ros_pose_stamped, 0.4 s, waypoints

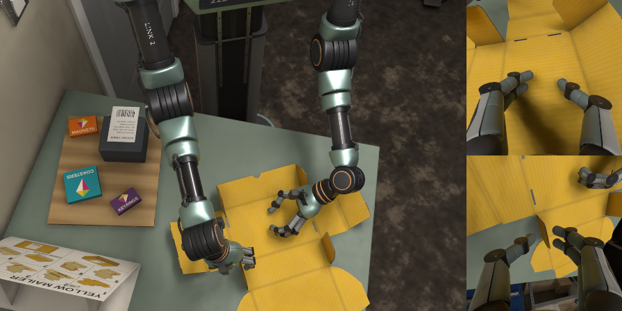R 565 -122 93, 3 31 -95, 7 95 31, 26, tips 0 -22 145, 12 21 147, -12 21 147. L 450 8 21, 6 -74 -67, -99 4 -13, 41, tips 0 29 144, 12 -25 145, -12 -34 147. Base. Camera 843 -203 1278, -43 10 -90, 20 98 1
right_pose: {position: {x: 0.5648, y: -0.1216, z: 0.0925}, orientation: {x: 0.039, y: 0.987, z: 0.158, w: 0.010}}
right_gripper: {position: 0.0258}
right_thumb: {thumb_x: 0.0000, thumb_y: -0.0219, thumb_z: 0.1454}
right_index: {index_x: 0.0115, index_y: 0.0207, index_z: 0.1465}
right_middle: {middle_x: -0.0115, middle_y: 0.0211, middle_z: 0.1465}
left_pose: {position: {x: 0.4501, y: 0.0079, z: 0.0212}, orientation: {x: 0.611, y: -0.678, z: 0.324, w: 0.248}}
left_gripper: {position: 0.0415}
left_thumb: {thumb_x: 0.0000, thumb_y: 0.0291, thumb_z: 0.1440}
left_index: {index_x: 0.0115, index_y: -0.0249, index_z: 0.1450}
left_middle: {middle_x: -0.0115, middle_y: -0.0340, middle_z: 0.1465}
base: {forward: 0.0000, left: 0.0000, turn_left: 0.000}

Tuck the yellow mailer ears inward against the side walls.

right_pose: {position: {x: 0.5766, y: -0.1139, z: 0.0775}, orientation: {x: 0.037, y: 0.986, z: 0.160, w: 0.008}}
right_gripper: {position: 0.0201}
right_thumb: {thumb_x: 0.0000, thumb_y: -0.0184, thumb_z: 0.1449}
right_index: {index_x: 0.0115, index_y: 0.0172, index_z: 0.1460}
right_middle: {middle_x: -0.0115, middle_y: 0.0176, middle_z: 0.1460}
left_pose: {position: {x: 0.4478, y: 0.0097, z: 0.0111}, orientation: {x: 0.613, y: -0.680, z: 0.318, w: 0.246}}
left_gripper: {position: 0.0431}
left_thumb: {thumb_x: 0.0000, thumb_y: 0.0308, thumb_z: 0.1446}
left_index: {index_x: 0.0115, index_y: -0.0295, index_z: 0.1461}
left_middle: {middle_x: -0.0115, middle_y: -0.0304, middle_z: 0.1461}
base: {forward: -0.0006, left: 0.0006, turn_left: 0.000}
